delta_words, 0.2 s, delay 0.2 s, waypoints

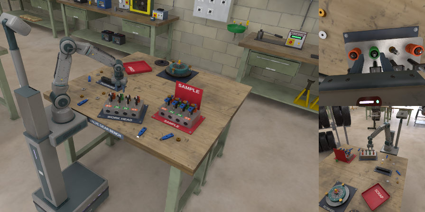R -244 926 1599, 2 99 16, 99 0 -15, 42. Base. Camera 2050, 3 55 83, 100 -6 0

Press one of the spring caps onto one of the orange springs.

R left 67 up 5 away 44 tipnear 8 tipleft 1 open 7 B500500500
